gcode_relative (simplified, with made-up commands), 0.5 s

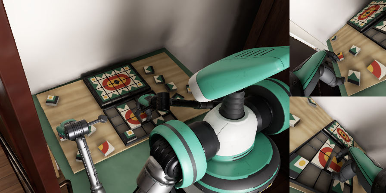R 430 69 62, 4 -7 -100, 100 0 4, 45, tips 15 16 124, 24 76 125, 7 76 125, -10 43 56, -22 42 51. L 415 401 110, 0 -1 -100, -100 -1 0, 58, tips 15 -10 124, 24 -83 125, 6 -83 126, -10 -40 66, -21 -39 60. Base. Camera -258 570 1070, 56 -40 -72, -52 -85 7

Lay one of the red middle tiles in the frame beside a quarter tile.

T1 G91 G1 X1.0 Y0.7 Z-12.6 A0.0 B0.0 C0.0 S29.9
T2 G91 G1 X-0.5 Y-0.3 Z-0.3 A0.0 B0.0 C0.3 S58.1
